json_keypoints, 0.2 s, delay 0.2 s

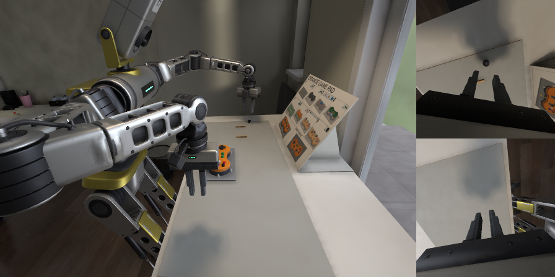R 292 -277 122, 0 0 -100, -100 1 0, 17. L 477 428 86, 0 -1 -100, 86 -51 0, 32. Base. Camera 375 -712 470, -10 90 -43, 99 8 -7
{"right": {"points": [292.1, -277.4, 241.9, 310.8, -277.5, 121.9, 273.6, -277.1, 121.9]}, "left": {"points": [477.1, 428.8, 205.9, 499.3, 414.7, 86.0, 454.6, 441.1, 85.9]}, "base": [0.0, 0.0, 0.000]}

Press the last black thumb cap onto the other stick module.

{"right": {"points": [292.1, -277.4, 241.8, 310.8, -277.6, 121.8, 273.6, -277.2, 121.8]}, "left": {"points": [482.3, 440.2, 177.2, 504.8, 426.7, 57.3, 460.1, 453.2, 57.2]}, "base": [0.1, 0.0, 0.000]}
